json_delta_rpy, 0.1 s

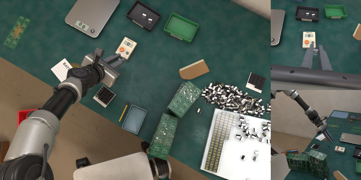R 644 -165 102, 40 -53 -74, -80 -60 0, 15. Camera 325 -142 1025, 20 -5 -98, -26 -97 0

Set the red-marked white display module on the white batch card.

{"arm": {"position": {"x": 2.3, "y": 20.8, "z": 0.8}, "rotation": {"roll": 0.1, "pitch": -0.1, "yaw": 3.9}, "grip": 0.10}}
